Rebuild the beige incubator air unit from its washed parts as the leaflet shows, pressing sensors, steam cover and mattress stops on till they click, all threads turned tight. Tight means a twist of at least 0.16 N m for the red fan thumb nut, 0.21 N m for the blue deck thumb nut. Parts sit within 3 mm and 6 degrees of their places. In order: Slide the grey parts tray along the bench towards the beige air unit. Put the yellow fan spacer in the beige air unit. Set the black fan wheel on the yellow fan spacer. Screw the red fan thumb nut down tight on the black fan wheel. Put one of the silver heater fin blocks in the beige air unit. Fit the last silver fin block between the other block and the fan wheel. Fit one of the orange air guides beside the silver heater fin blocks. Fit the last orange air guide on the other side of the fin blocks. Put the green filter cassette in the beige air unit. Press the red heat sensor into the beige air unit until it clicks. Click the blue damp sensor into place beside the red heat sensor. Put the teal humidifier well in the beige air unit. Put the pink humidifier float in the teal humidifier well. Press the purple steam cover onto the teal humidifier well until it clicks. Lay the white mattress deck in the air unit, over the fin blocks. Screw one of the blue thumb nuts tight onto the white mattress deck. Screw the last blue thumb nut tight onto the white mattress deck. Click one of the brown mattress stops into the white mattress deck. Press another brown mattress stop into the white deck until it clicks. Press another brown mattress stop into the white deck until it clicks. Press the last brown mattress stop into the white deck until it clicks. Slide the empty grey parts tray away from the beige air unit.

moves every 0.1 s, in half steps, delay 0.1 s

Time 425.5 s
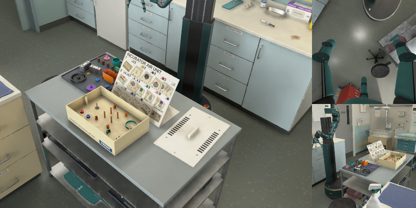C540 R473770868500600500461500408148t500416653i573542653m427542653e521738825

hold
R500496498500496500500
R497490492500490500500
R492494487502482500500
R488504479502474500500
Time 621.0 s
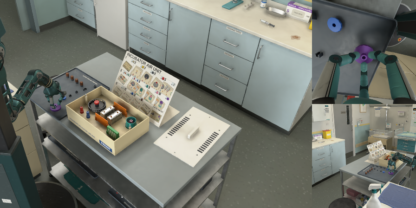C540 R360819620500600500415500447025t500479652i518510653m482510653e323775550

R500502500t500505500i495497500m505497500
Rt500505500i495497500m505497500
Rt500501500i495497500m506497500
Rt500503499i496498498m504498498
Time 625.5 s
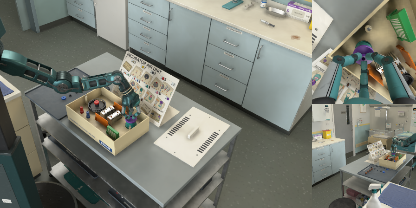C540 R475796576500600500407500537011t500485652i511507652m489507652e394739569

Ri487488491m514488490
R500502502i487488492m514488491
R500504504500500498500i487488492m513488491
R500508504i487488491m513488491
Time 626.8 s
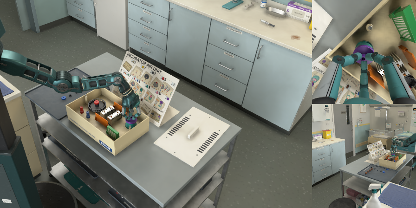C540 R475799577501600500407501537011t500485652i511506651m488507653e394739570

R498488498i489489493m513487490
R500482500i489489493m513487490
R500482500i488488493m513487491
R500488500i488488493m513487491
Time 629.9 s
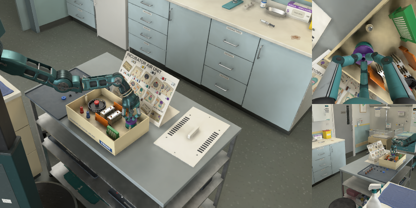C540 R475800576501600499407501537009t500485651i510506651m490506651e395738570

Rt500541467i456474447m544474447
hold
R500526500
R500516500
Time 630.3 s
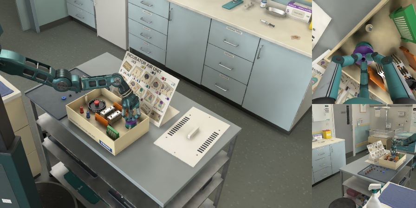C540 R475801576502600499407502537009t500485651i510506651m490506651e395737570

R500506500
R500500500
R498498500
R498498498500500500500
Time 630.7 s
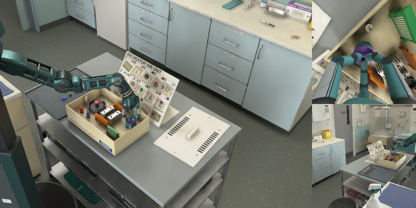C540 R475800576500600499407500538009t500485651i510506651m490506651e394739570

hold
hold
hold
Rt500534477i463478463m537478463
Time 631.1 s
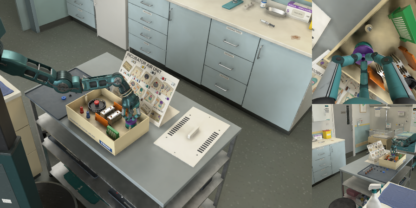C540 R475800576500600499407500538009t500485651i510506651m490506651e394739570

R502498500t500513494i485491491m515491491
Rt500499500i500500501m500500501
R500498500t500499500i501500500m499500500
Rt500498499i501500499m499500499
Rt500499499i501500499m499501499
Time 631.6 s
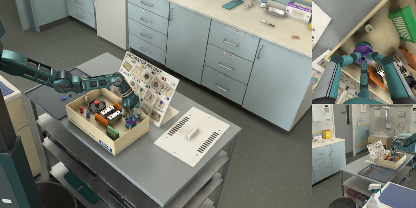C540 R475800576500600499407500538014t500482652i512507652m488507652e394738570

Rt500495499i506503499m494503499
R500496500t500487500i513508500m487508500
R498480500t500488501i513508501m486508501
R496464504t500493501i509505501m491505501
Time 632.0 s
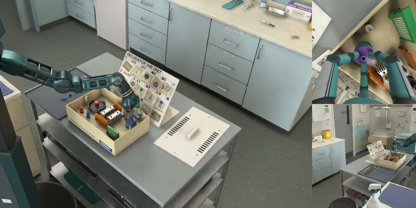C540 R475799576500600499407500538031t500474651i520511651m480511651e394739570

R489458527500494498500
R480464553502486498500
R469476580504480498500
R462486595504476496500
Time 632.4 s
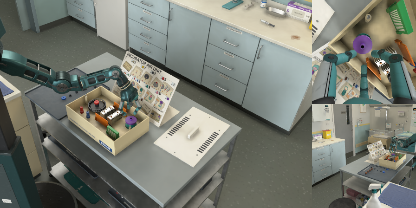C540 R473792583502600500405502532043t500470652i526515652m474515652e392741572

R457492603504474496500
R455492602506474495500
R453492600506474495500
R448492596506474495500
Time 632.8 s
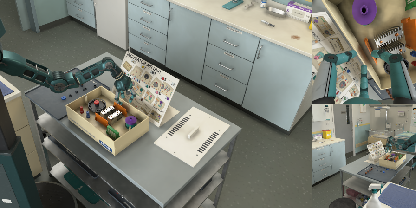C540 R463789606505600504401505512043t500470652i526515652m474515652e383747580

R444492595504474496500
R440492593504474496500
R436492592506472495500
R433492588506472497500
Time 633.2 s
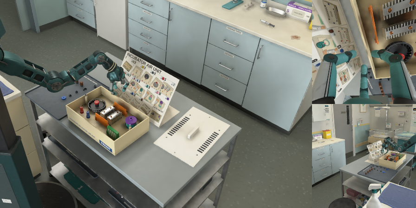C540 R451788626508599508401509493043t500470652i526515652m474515652e375752587

R431492584506472497500
R429490582506474495500
R424492579506474495500
R420492575504474496500
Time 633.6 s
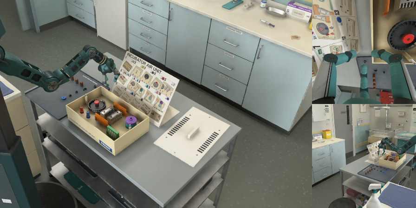C540 R438786641509599512403512477043t500470652i526515652m474515652e369754590

R417492572504472496500
R415492570506472495500
R413490566506472495500
R410492562506472495500
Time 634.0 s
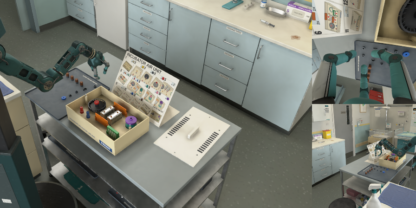C540 R421784656510598517410516459043t500470652i526515652m474515652e361757594

R414492558504474496500
R423496551504476498500
R446506536504484498500
R468518520502490500500
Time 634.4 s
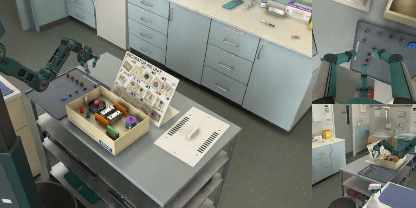C540 R405783667510597521419520444043t500470652i526515652m474515652e353760596

R485516508
R496506502
hold
hold
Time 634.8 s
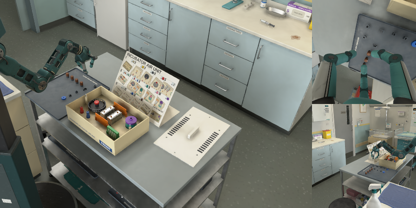C540 R402785669509597522421520442043t500470652i526515652m474515652e351761596

B500500501
B500500505
B500500514
B500500526
R498500500 B500500538
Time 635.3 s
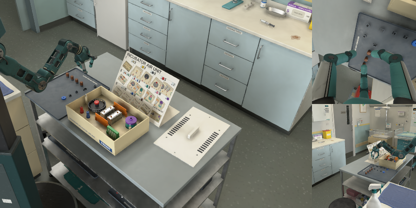C540 R400785670509597522422520441043t500470652i526515652m474515652e350761596

R496500502 B500500547
B500500556
B500500563
R498500500 B500500570
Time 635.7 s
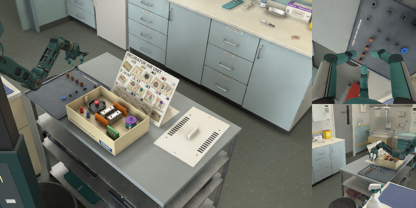C540 R382785679506597523430520432043t500470652i526515652m474515652e342761599

R498500500502498500500 B500500576
B500500581
B500500584
B500500585
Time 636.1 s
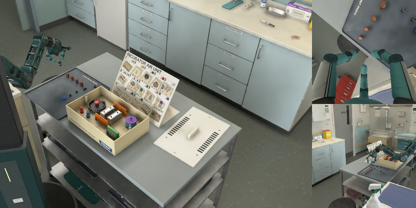C540 R346786689500597525449521417043t500470652i526515652m474515652e324761601

B500500585
R500498498 B500500583
B500500581
B500500577
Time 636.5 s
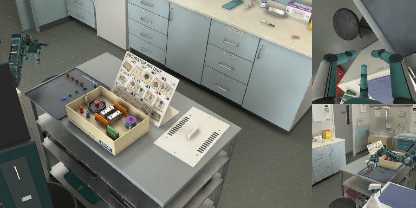C540 R313785690495597524467521408043t500470652i526515652m474515652e312761600

B500500571
B500500565
B500500556
R502500502 B500500547
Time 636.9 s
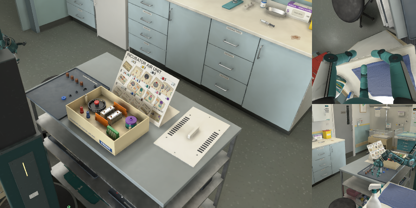C540 R281785684490597522487521403043t500470652i526515652m474515652e299761596

B500500538
R502500502 B500500528
R502500500 B500500517
R504500502500502500500 B499500506
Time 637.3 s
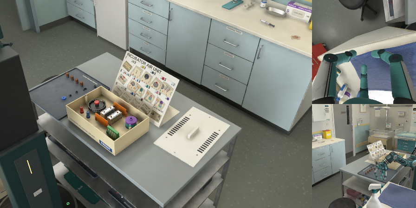C540 R263785678487597521499521402043t500470652i526515652m474515652e292761593

B495500500
B487500499
B478500499
B469500499
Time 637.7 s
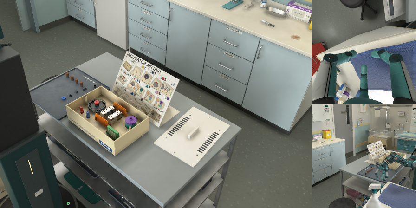C540 R264786677488597521498521402043t500470652i526515652m474515652e293761592

B461500499
B454500500
B448500500
B441500500
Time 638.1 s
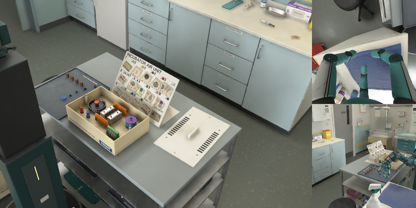C540 R276785667487597521498521402043t500470652i526515652m474515652e304761582

B436500500
B432500500
B429500500
B427500500
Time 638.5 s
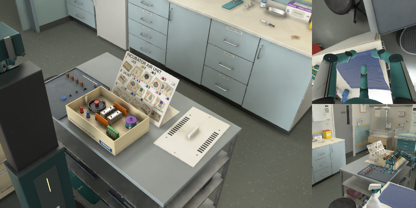C540 R298785648487597521498521402043t500470652i526515652m474515652e329761560

B425500500
B425500500
B425500499
B427500499
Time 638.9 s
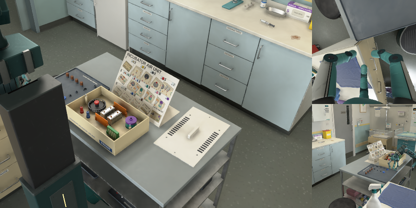C540 R318785630487597521498521402043t500470652i526515652m474515652e346761544

B430500500
B433500500
B438500500
B443500500
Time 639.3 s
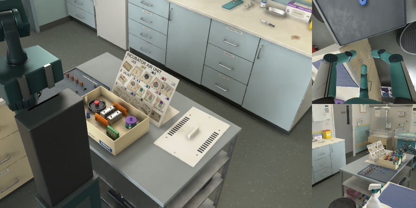C540 R340785610487597521498521402043t500470652i526515652m474515652e368761525

B450500500
B457500500
B465500500
B473500500
